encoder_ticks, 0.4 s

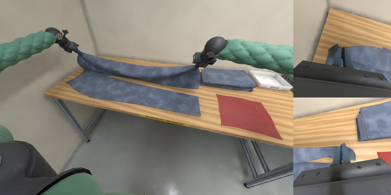R joints 97 37 -94 106 -121 67 -114, 878 -45 1008, 64 15 -75, 21 -98 -2, 4. L joints 81 84 -75 82 86 -53 4, 805 853 998, 66 6 -75, 10 -100 0, 7. Torso joints 572. Base. Head 20 42. Camera 141 34 1337, 69 25 -68, 34 -94 0
3155,2465,980,3257,668,2810,752,4,2970,3004,1191,2978,3023,1440,2090,7,572,0,0,2048,2277,2525

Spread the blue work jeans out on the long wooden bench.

3123,2507,980,3332,466,2749,826,2,2924,3059,1181,3041,3001,1647,2125,8,572,0,0,2048,2277,2525
